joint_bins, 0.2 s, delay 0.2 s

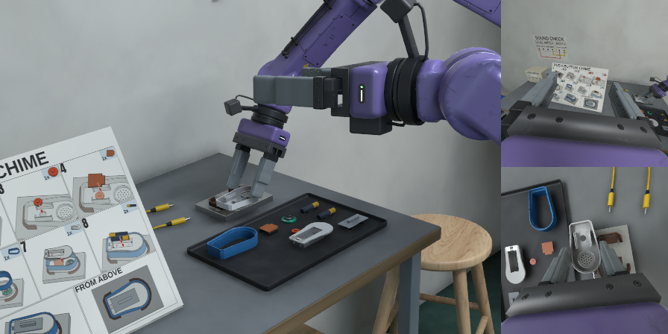R joints 125 13 2 84 46 -38 95, 625 -231 61, 31 41 -86, 80 -60 0, 54. L joints 133 111 77 137 77 40 -9, 472 324 426, 92 -39 -8, -40 -90 -17, 94. Torso joints 715. Base. Camera 375 1195 684, 15 -91 -37, -99 -15 -4

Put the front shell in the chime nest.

123 130 128 122 128 125 129 125 128 128 128 128 128 128 128 255 128 128 128 128
